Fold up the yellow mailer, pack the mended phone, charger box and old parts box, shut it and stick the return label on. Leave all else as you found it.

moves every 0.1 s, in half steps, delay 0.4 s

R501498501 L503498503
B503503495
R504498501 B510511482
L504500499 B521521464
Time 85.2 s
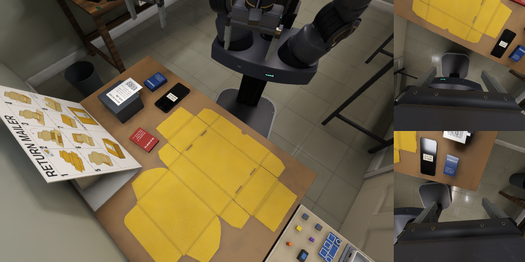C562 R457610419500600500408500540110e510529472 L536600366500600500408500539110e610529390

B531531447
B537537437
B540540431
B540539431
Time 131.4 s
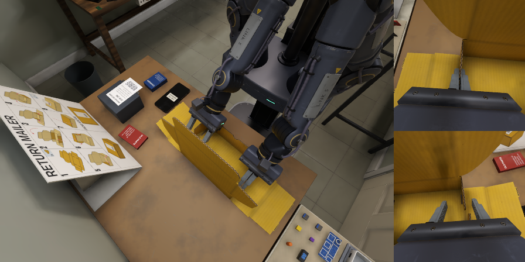C562 R496656322456579457430500571060e559548377 L534659283456579456429500571002e571543342

hold
R500498503500500500460
R500496500500500500464
hold
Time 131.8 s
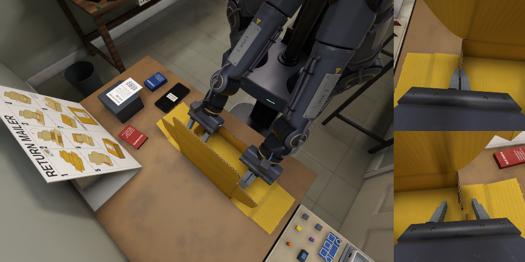C562 R495658323456579457430500571060e560550375 L534659283456579456429500571002e571543342

R501496501
R500496503
hold
hold
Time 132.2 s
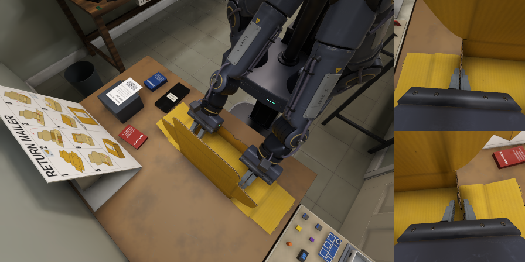C562 R494658323456579457430500571007e559549375 L534659283456579456429500571002e571543342

R501498501
R501498501500500500495
hold
hold
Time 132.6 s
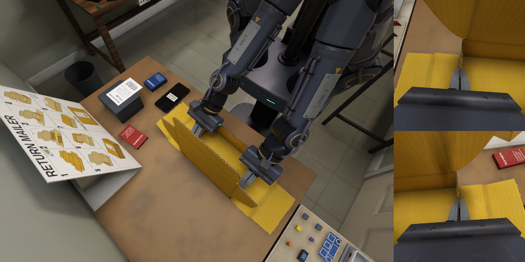C562 R494658323456579457430500571004e559549375 L534659283456579456429500571002e571543342

hold
hold
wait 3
R500500503
hold
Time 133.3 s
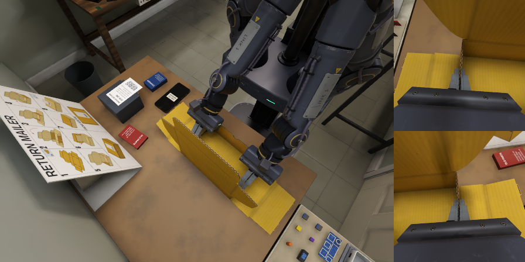C562 R494658323456579457429500571003e559549376 L534660283457579456429500571002e571543342

hold
hold
R503498500500500500534
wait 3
L501504501500500500500
hold
hold
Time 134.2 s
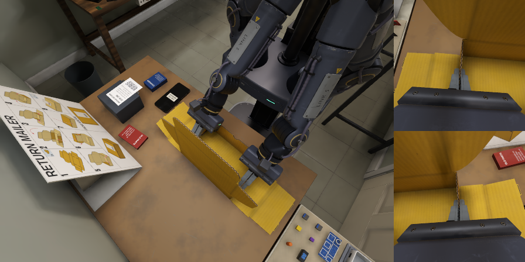C562 R495658323456579457429500571010e559549376 L534660283457579456429500571002e571543341

hold
R506456509
R508416520500500500505
R495408535
R473432549500500500513
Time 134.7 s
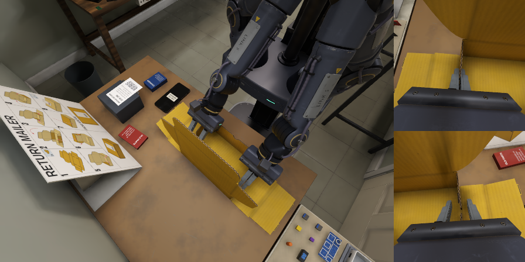C562 R495658323456579457429500571037e559549376 L534660283456579456429500571002e571543342

R444460563
R429486570500500500522
R419498574
R416504574
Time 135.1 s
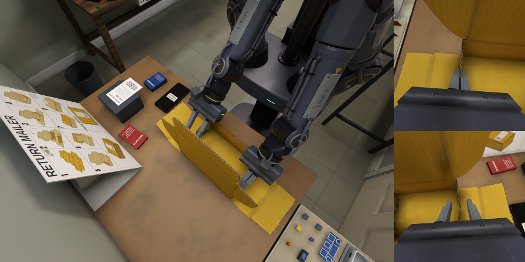C562 R494643328457579456429500571037e551535393 L534660283456579456429500571002e571543342

R420518567e449504500
R423534564e455518471
R430550557e457532447
R439558546e455544432
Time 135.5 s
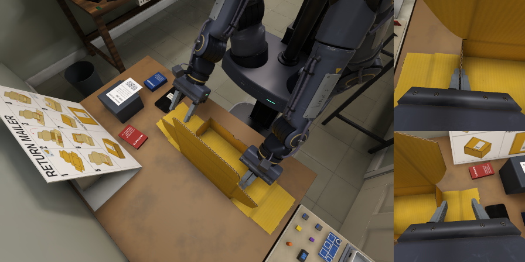C562 R479640342457579456429500571059e538531401 L534660283456579456429500570002e571543342

R463566528e471556416
R484564513e485560416
R499540504e495542446
R501516501e499518479
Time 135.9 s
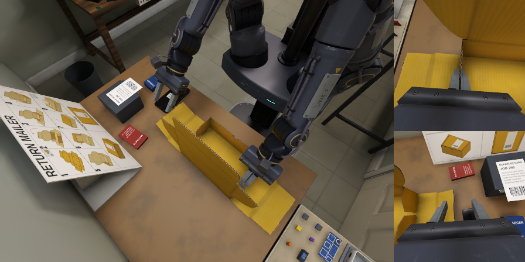C562 R464648355457579456429500571059e528537392 L534660283456578456429500570002e571543342

Re500502497
hold
R504498499
R511500489
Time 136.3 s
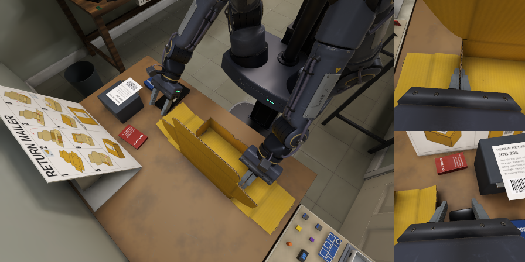C562 R460659357457579456429500571059e526546380 L534660283456579456429500570002e571543342

R520498480
R520484480
R517470486500500500503
R519458485
